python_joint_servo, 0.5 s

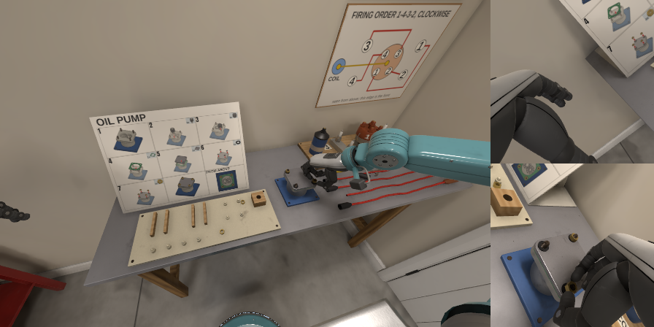R joints 114 85 -118 126 68 -43 24, 444 -322 61, -1 0 -100, 90 43 -1, 8, tips 17 30 106, 18 64 108, 7 43 74. L joints 50 111 -44 134 77 -46 40, 398 410 151, 0 0 -100, -100 0 0, 96, tips 15 12 123, 21 -106 124, 4 -106 125. Torso joints 253. Base. Head -14 44. Camera 169 -20 480, 69 -18 -70, -25 -97 0
right.servo_j([1.988, 1.480, -2.062, 2.200, 1.190, -0.756, 0.416])
right.gripper.move(0.008)
right.move_thumb(0.017, 0.030, 0.106)
right.move_index(0.018, 0.064, 0.108)
right.move_middle(0.007, 0.043, 0.074)
left.servo_j([0.867, 1.938, -0.774, 2.332, 1.337, -0.803, 0.699])
left.gripper.move(0.096)
left.move_thumb(0.015, 0.012, 0.123)
left.move_index(0.021, -0.106, 0.124)
left.move_middle(0.004, -0.106, 0.125)
torso.move(0.253)
base.move(0.000, 0.000, 0.000)
head.move(-0.249, 0.775)

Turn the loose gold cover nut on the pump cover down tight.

right.servo_j([1.900, 1.337, -1.963, 1.838, 2.094, -0.914, -1.013])
right.move_index(0.017, 0.064, 0.108)
right.move_middle(0.007, 0.044, 0.073)
left.servo_j([0.867, 1.937, -0.773, 2.332, 1.336, -0.804, 0.699])
